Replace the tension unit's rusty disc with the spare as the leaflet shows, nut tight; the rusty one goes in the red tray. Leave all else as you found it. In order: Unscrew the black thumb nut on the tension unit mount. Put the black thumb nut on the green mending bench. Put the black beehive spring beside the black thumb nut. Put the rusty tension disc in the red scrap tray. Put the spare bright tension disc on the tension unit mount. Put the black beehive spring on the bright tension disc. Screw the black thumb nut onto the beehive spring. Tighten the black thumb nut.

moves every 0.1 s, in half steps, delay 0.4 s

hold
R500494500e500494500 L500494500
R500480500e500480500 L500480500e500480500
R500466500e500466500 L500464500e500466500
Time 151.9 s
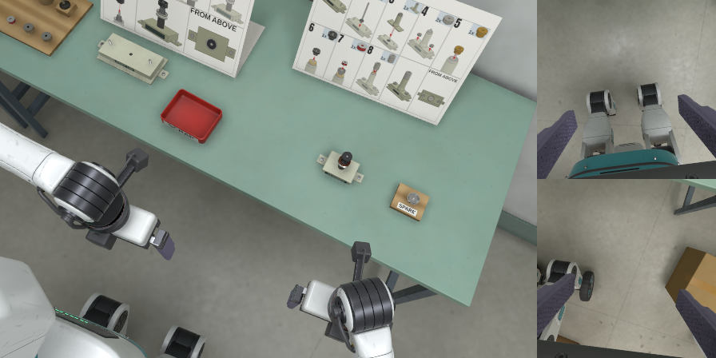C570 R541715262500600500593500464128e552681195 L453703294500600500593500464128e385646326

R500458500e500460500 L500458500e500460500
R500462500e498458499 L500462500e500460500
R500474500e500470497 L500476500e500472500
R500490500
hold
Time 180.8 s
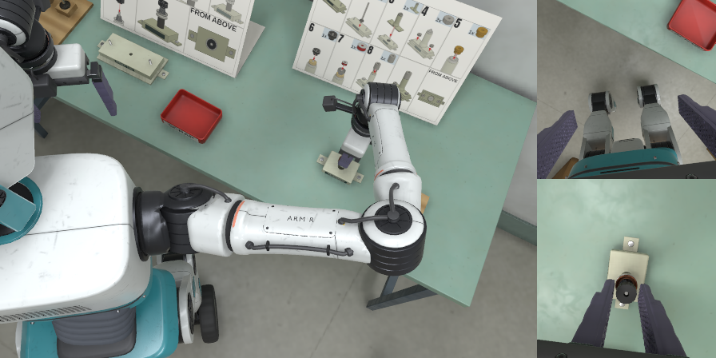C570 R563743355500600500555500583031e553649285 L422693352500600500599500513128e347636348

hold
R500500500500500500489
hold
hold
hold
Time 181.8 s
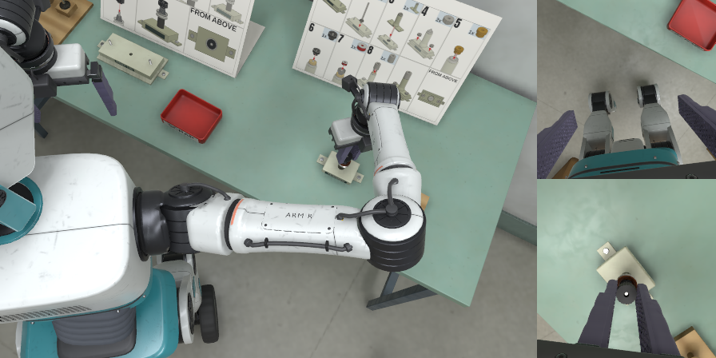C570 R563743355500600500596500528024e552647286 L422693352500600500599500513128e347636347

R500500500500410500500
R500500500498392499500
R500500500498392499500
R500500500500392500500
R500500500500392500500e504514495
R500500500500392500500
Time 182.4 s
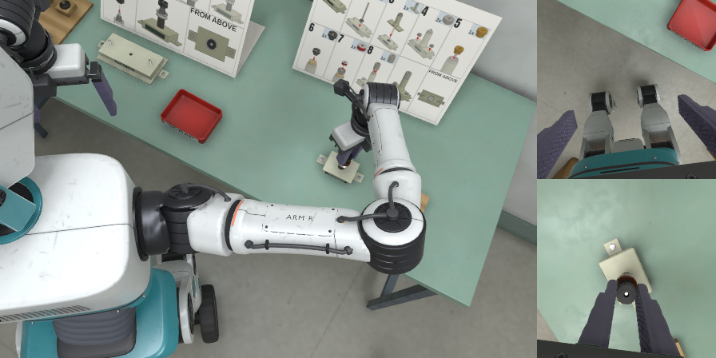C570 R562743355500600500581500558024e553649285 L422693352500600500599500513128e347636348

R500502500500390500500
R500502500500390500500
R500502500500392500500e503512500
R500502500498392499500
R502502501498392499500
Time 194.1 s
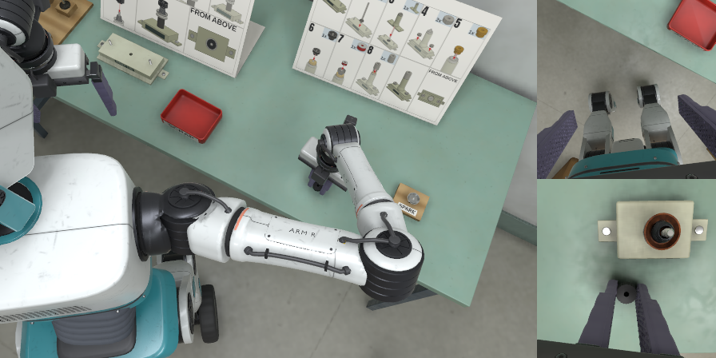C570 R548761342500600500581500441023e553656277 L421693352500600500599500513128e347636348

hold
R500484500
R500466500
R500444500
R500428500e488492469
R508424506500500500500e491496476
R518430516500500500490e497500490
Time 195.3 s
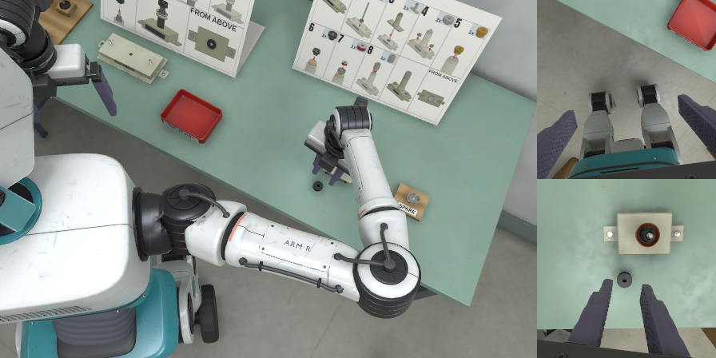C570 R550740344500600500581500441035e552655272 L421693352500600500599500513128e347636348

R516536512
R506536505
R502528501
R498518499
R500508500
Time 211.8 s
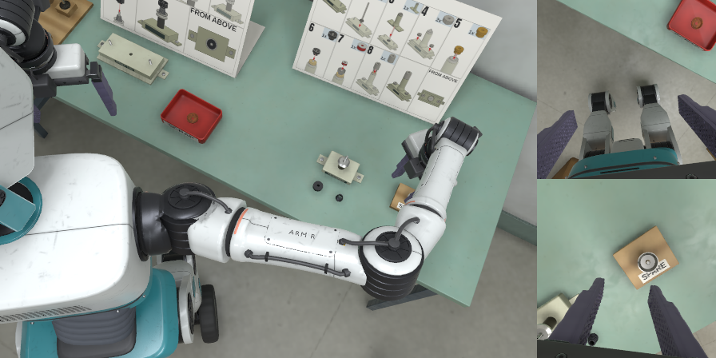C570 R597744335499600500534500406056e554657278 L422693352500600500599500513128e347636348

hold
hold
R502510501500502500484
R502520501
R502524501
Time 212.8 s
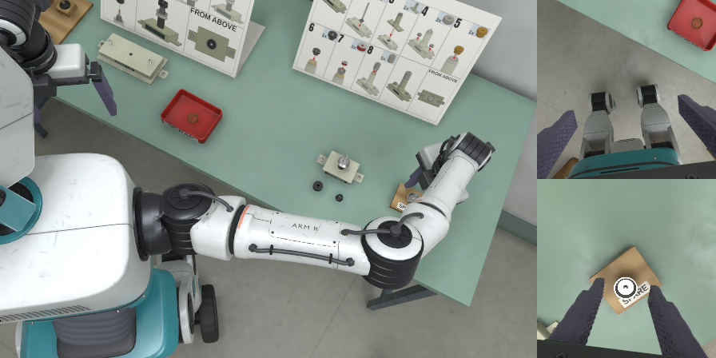C570 R605752333500600500531500405056e555660282 L422693352500600500599500513128e347636348

R500500500500500500486
hold
R500500500500500500495
hold
hold
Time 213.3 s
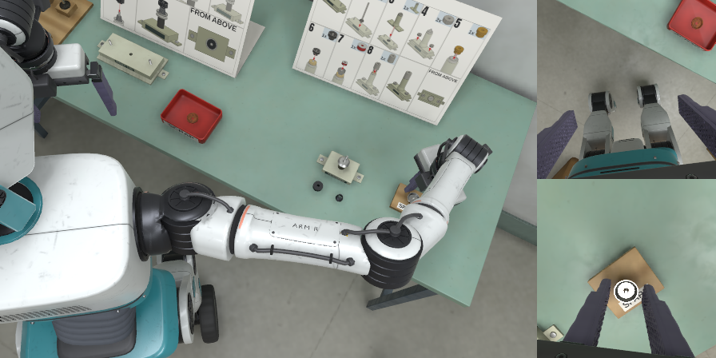C570 R605754333500600500531500405040e556662282 L422693352500600500599500513128e347636348

R500482500
R496464502500498500500
R484458508500490500500
R468462516500480500500
R456470522500472500500
R447478528500468500500
R444482531500466500500
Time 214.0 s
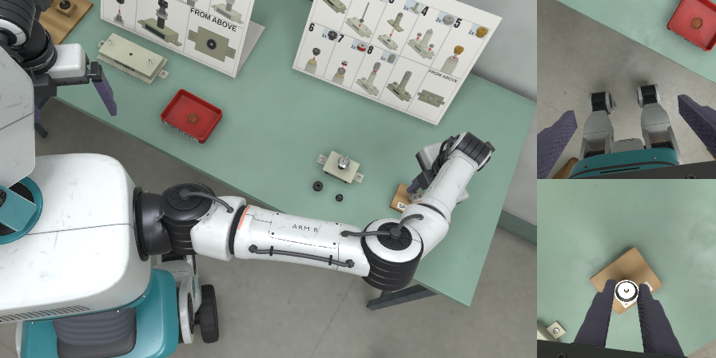C570 R605750333500600500531500405028e555661281 L422693352500600500599500513128e347636348

R443484530499464502500
R443484530499464502500e500502497
R440484533502464501500e501506498
R431484538502466501500
R423484539499470502500
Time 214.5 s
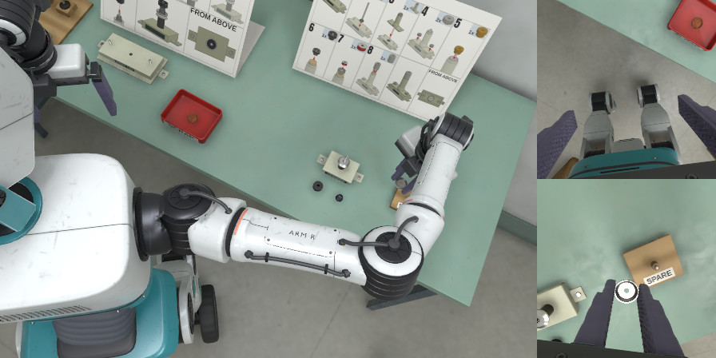C570 R592742339501600500555500416028e553657277 L422693352500600500599500513128e347636347

R423492539499482502500
R430500537
R450508527502498501500
R472512514
R488510506
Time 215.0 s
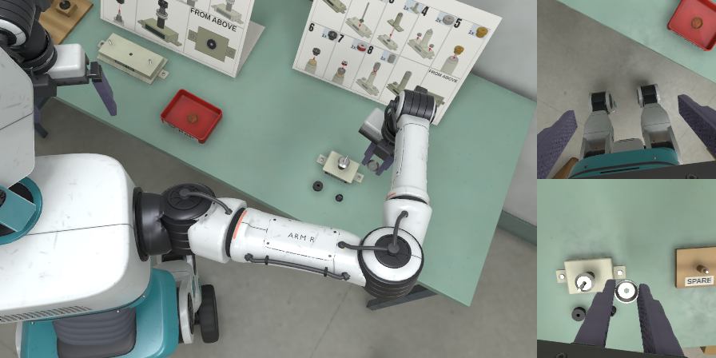C570 R572737350501600500580499440028e554657278 L422693352500600500599500513128e347636347

hold
hold
hold
hold
R500502500
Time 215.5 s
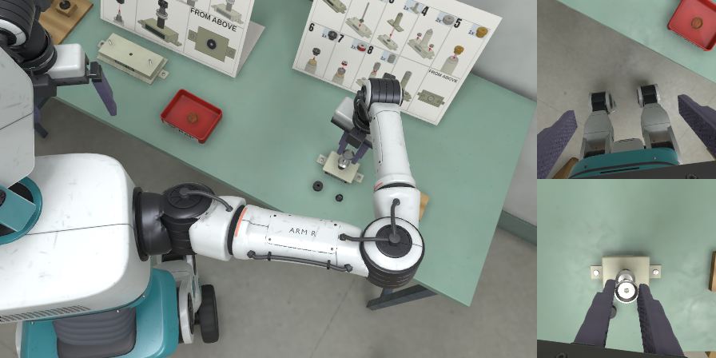C570 R562739355500600500581500441028e555657281 L422693352500600500599500513128e347636348

R500506500
R500510500
R500510500
R501510498
R501510498
R500510500
R500510500
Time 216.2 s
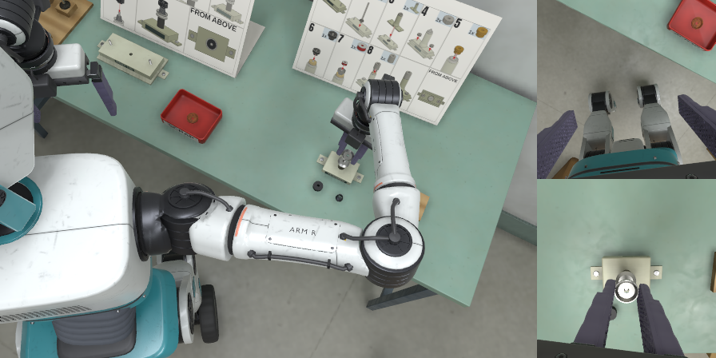C570 R563741355500600500581500441028e555657281 L422693352500600500599500513128e347636348

R500510500
R500510500
R500510500
R500510500
R500510500
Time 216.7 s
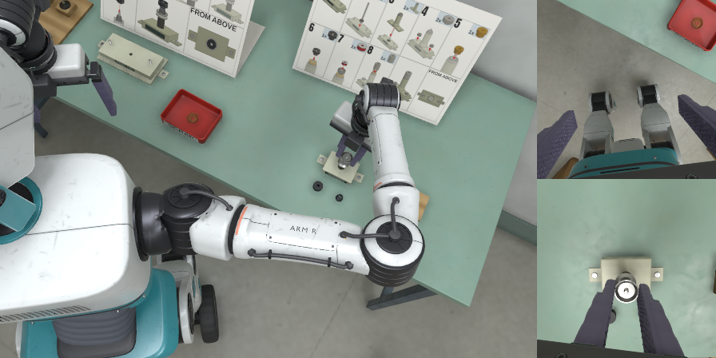C570 R563743354500600500581500441028e555657282 L422693352500600500599500513128e347636348

R500510500
R500510500
R500510500
R500510500
R500508500
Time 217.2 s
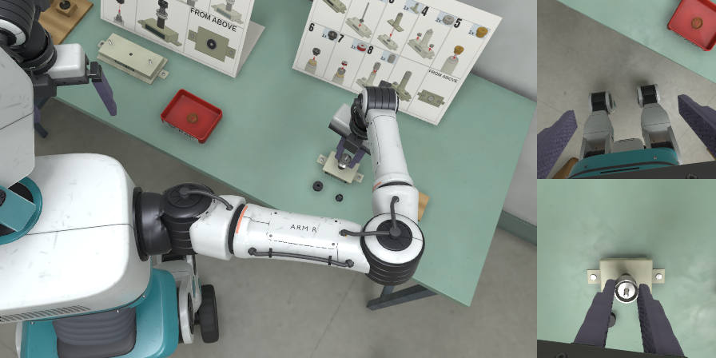C570 R563746354500600500581500441028e555658282 L422693352500600500599500513128e347636348

R500504500
hold
hold
R500502500500500500512
hold
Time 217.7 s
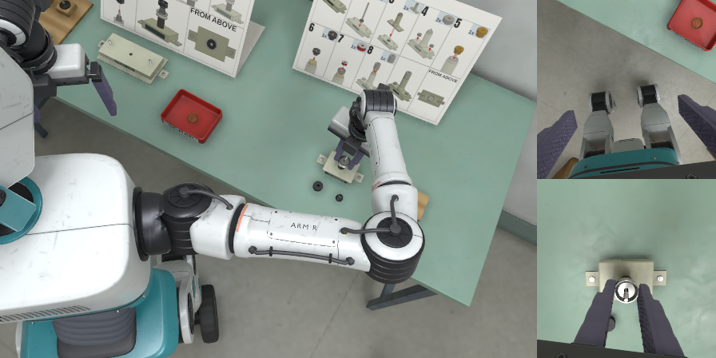C570 R563748354500600500581500441028e555658283 L421693352500600500599500513128e347636348

hold
hold
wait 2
R500490500
R500474500
R500460497e498504489
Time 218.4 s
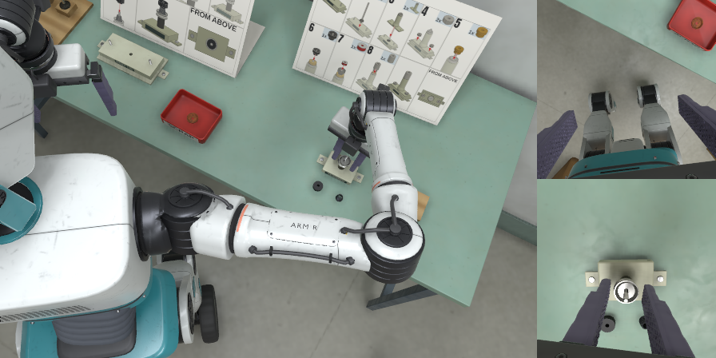C570 R563749354500600500581500441040e555658283 L422693352500600500599500513128e347636348

R499452494
R500460477
R496480452
R493500432
R492514421
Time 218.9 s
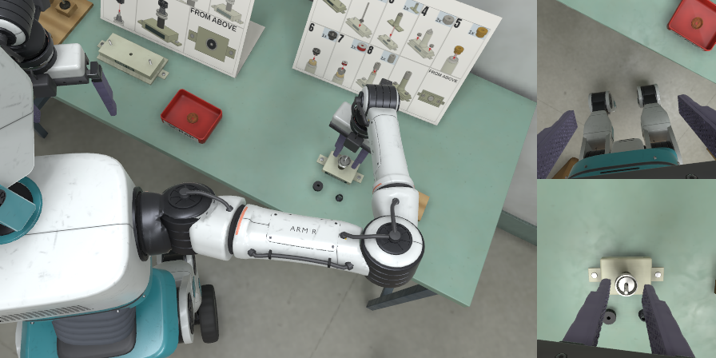C570 R563741354500600501581500441040e555658280 L422693352500600500599500513128e347636348

R493534432
R496558459
R499564484e505512504
R501550496497500500500e510516513
R500530500
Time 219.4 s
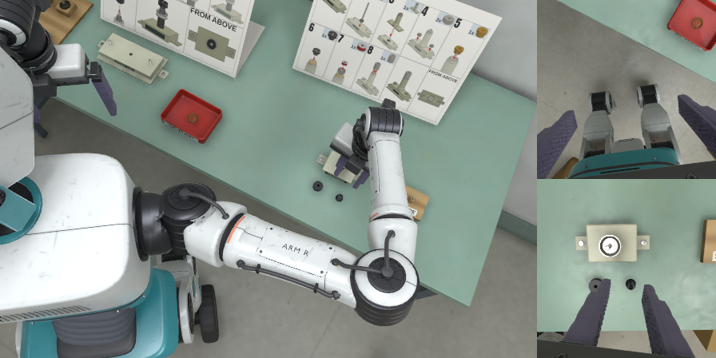C570 R561740338500600501581500441040e550653268 L422693352500600500599500513128e347636348

R498512499
hold
hold
R500500500
R500508500500500500492
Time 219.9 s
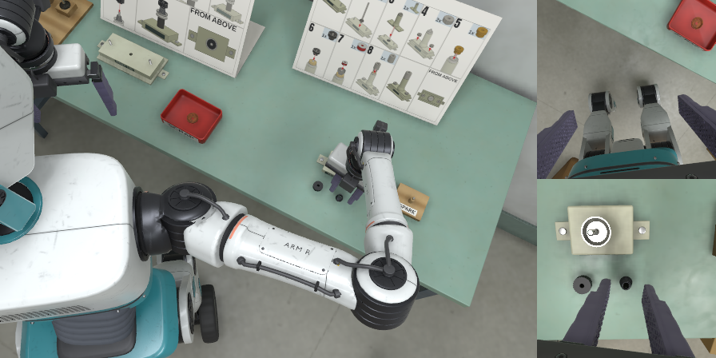C570 R561753335500600500581500441040e550655267 L422693352500600500599500513128e347636348

R500520500
R500528500
R500530500
R500524500
R502512501
R500504500
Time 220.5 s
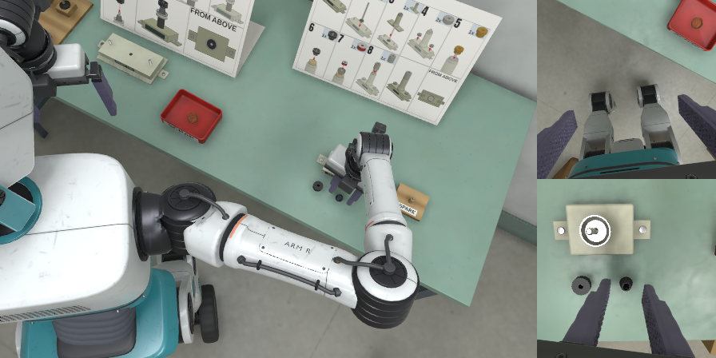C570 R561756335500600500581500441038e550655269 L422693352500600500599500513128e347636348

R499502502
hold
R500500500
R500500500500500500482
hold
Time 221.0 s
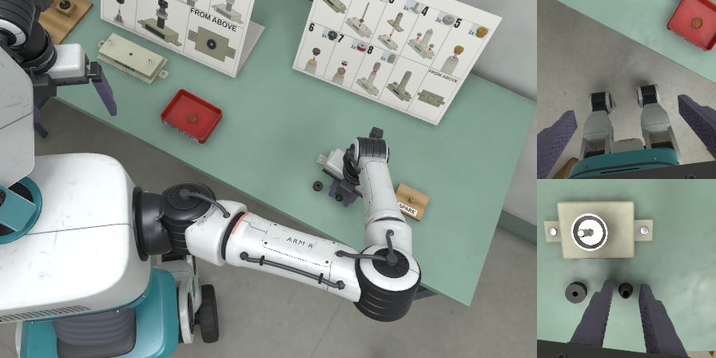C570 R561760335500600500581500441032e551656270 L422693352500600500599500513128e347636348

hold
hold
hold
R500500500500500500495
hold
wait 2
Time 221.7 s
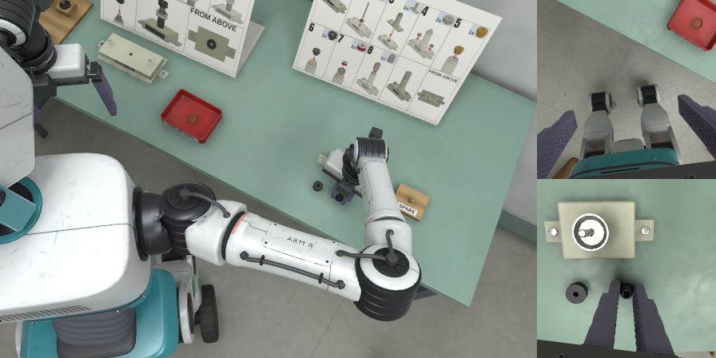C570 R561760335500600500580500441017e551656270 L422693352500600500599500513128e347636348

hold
R500484500
R500466500
R500444497
R500428500e486490475
R501420508e490494483
R502424521
R505448544
R505472566
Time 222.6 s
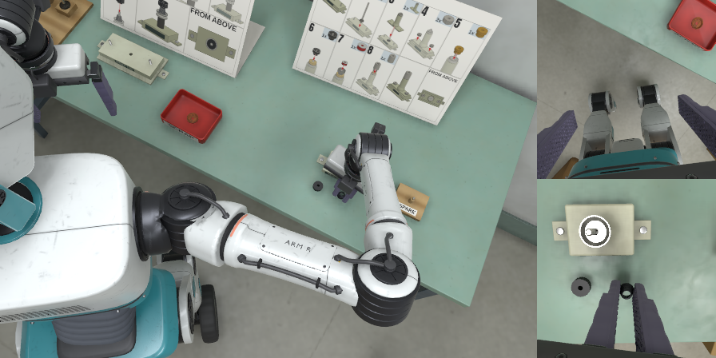C570 R561753335500600500581500441017e550654268 L422693352500600500599500513128e347636348

R507490573
R506500565
R504508545
R504512525
R502510511
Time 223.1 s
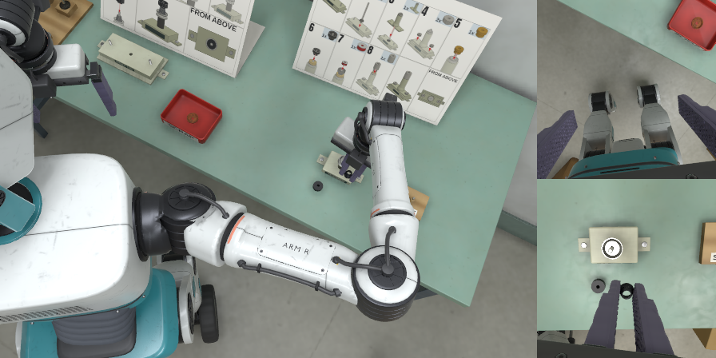C570 R562736346500600499581500441017e553655275 L422693352500600500599500513128e347636348

R500504503
hold
hold
R500510500
R500520500
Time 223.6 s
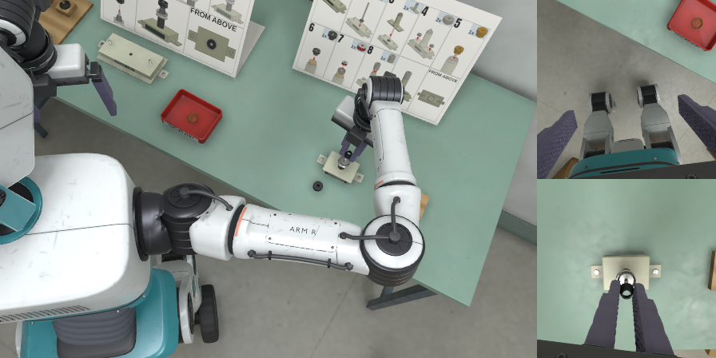C570 R563738355500600499581500441017e555657281 L422693352500600500599500513128e347636348

R500526500
R500526500
R500526500
R500524500
R500516500
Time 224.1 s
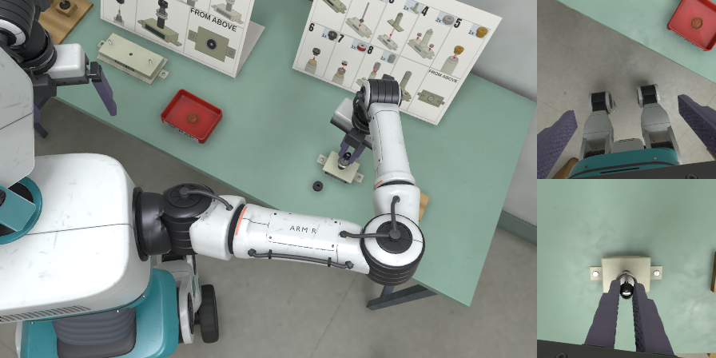C570 R563741355500600499581500441017e555657282 L422693352500600500599500513128e347636348

hold
R500502500
hold
hold
R500502500502500501523
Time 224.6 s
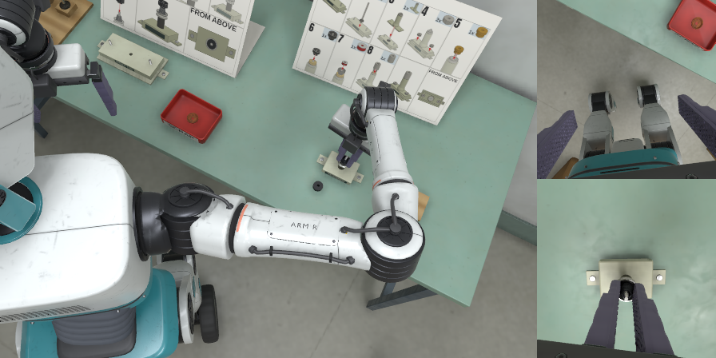C570 R563747355500600500580500441017e555658283 L422693352500600500599500513128e347636348

hold
hold
hold
hold
hold
R500490500e501506496
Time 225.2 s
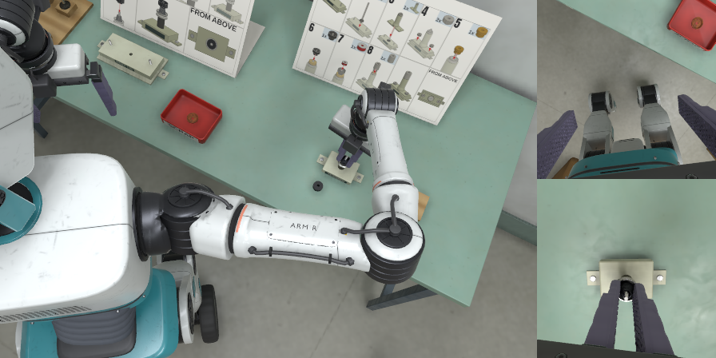C570 R563747355500600500581501441021e555657283 L421693352500600500599500513128e347636348

R500474500
R497462498
R492458494
R479466482
R461484466
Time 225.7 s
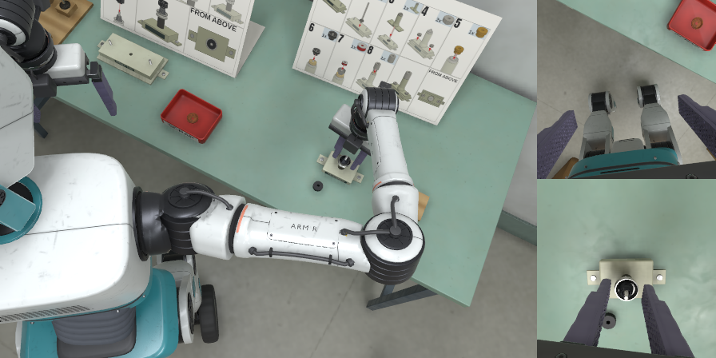C570 R563745355500600500581501441040e555658282 L422693352500600500599500513128e347636348

R446502455
R442518451
R453538460e488494473
R472560477e500506497
R489564492e506508512
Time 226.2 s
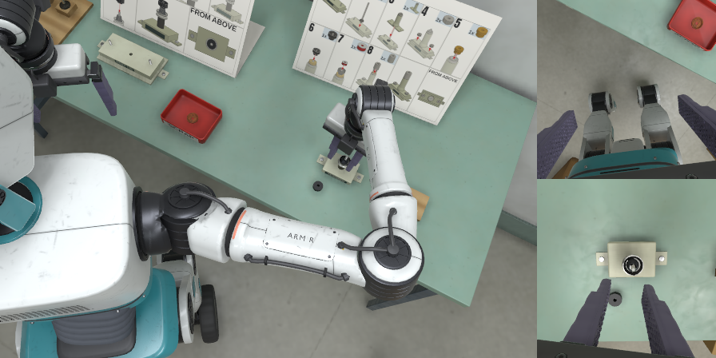C570 R555738348500600501581500441040e552654274 L422693352500600500599500513128e347636348

R497550498e507504518
R500530500e506506512
R500512500
hold
hold
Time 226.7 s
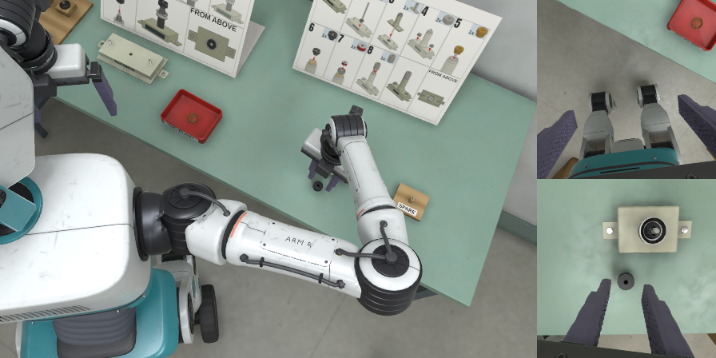C570 R548752342500600500580500441040e552654273 L422693352500600500599500513128e347636348

R500512500498500499496
R499526502
R499530502500500500500
R500526500
R500518497
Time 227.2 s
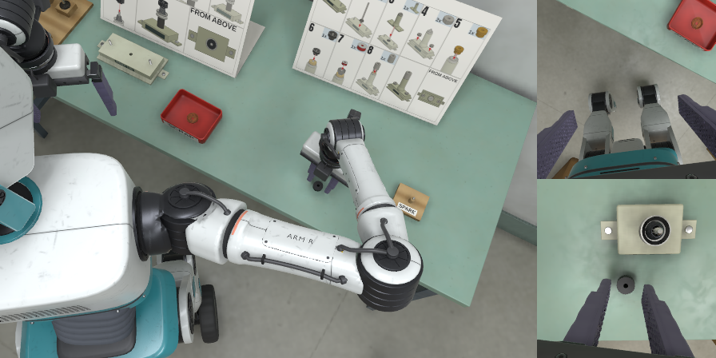C570 R548754342500600500580500441040e552655273 L422693352500600500599500513128e347636348

R500508500
hold
hold
R500500500500500500484
hold
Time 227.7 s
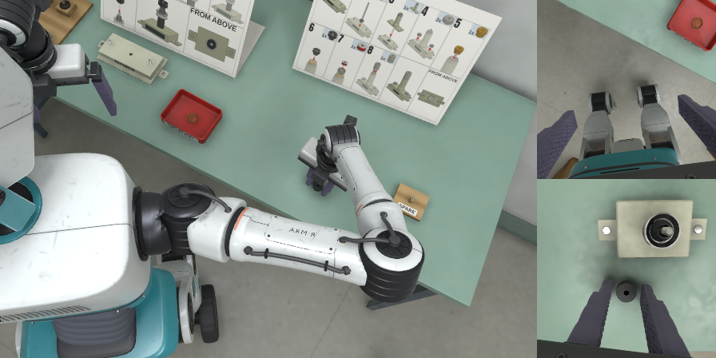C570 R547760342500600500580500441036e553656277 L422693352500600500599500513128e347636348

hold
hold
R500500500500500500493
hold
hold
hold
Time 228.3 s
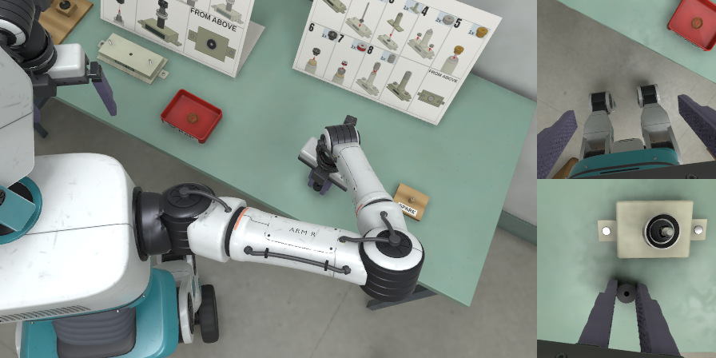C570 R548760342500600500580500441023e553656277 L422693352500600500599500513128e347636348

R500484500
R500466500
R500442500
R502424501e487492470
R506418505500496500500e489496474
R516424512500490500500e496500489
R536448529499482502500
R550474543499476502500
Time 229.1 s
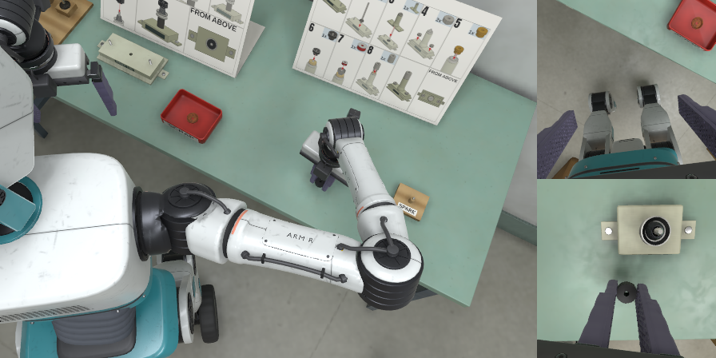C570 R548751342500600500580500441023e552654274 L422693352500600500599500513128e347636348

R554492548498474499500
R549500542500476497500
R534508528501484498500
R521512516501490498500
R510510507
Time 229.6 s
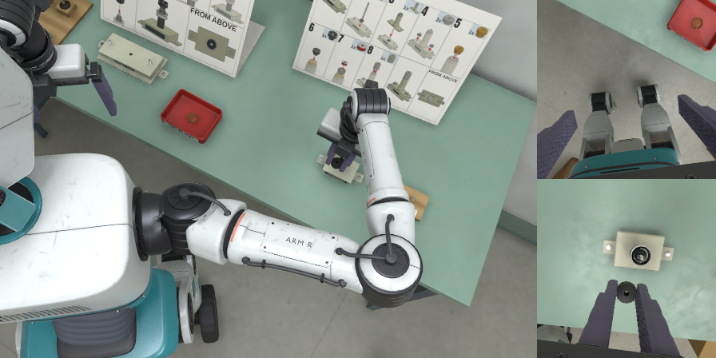C570 R558736350499600500590500456023e553656277 L422693352500600500599500513128e347636348

hold
hold
hold
hold
R498502499500498500500
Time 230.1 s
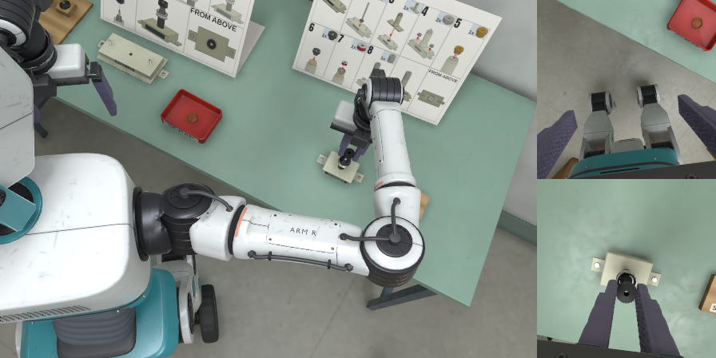C570 R563738355500600500593500464023e555657281 L422693352500600500599500513128e347636348

R498502499500496500500
R500502500500494500500
R500502500
R500506500500498500500
R500508500
R500510500
R500512500
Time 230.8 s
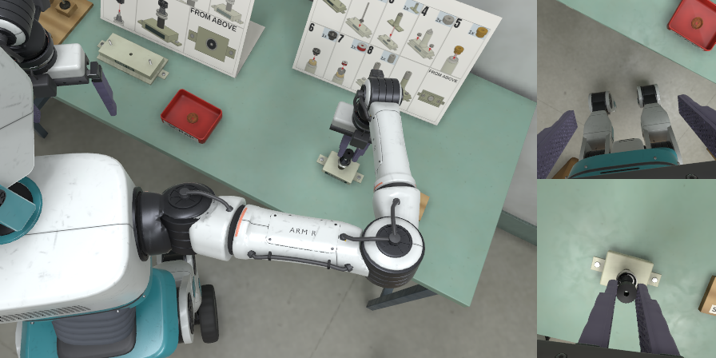C570 R562739354500600500594500466023e555657281 L422693352500600500599500513128e347636348

R500512500
R500510500
hold
R500502500500500500504
hold
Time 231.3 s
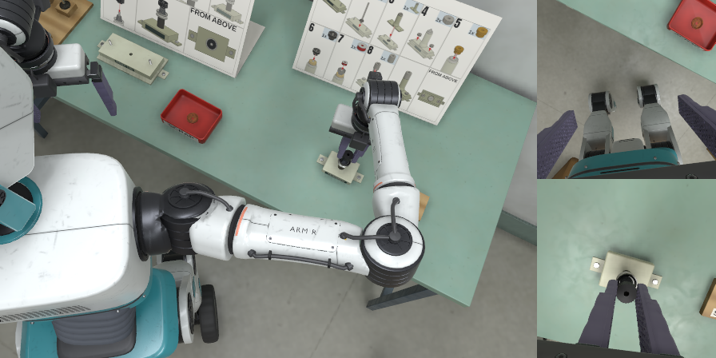C570 R562741354500600500594500467023e555658281 L422693352500600500599500513128e347636348

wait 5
R500502500500546500500
R500502500502592501500e500500500
R500502500502608501500
R500502500500610500500
R500500500502610501500e499496502
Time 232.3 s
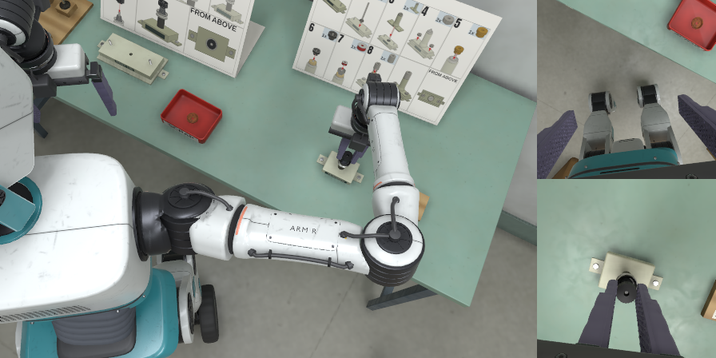C570 R563742355500600500594500467024e555658282 L422693352500600500599500513128e347636348

R500500500502610501500
R500500500500610500500
R500500500501610498500e498494499
R500500500501610498500
R500500500501610498500
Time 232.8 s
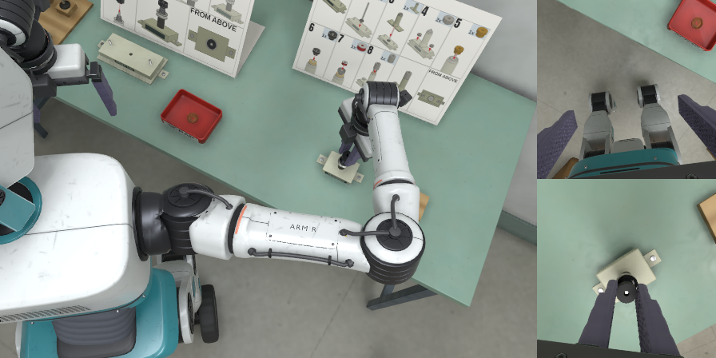C570 R563742355500600500527500404024e555657282 L421693352500600500599500513128e347636348

R500500500503610500500e498496499
R500500500503608500500
R500500500501608498500
R500500500500610500500
R500500500500610500500e500498500
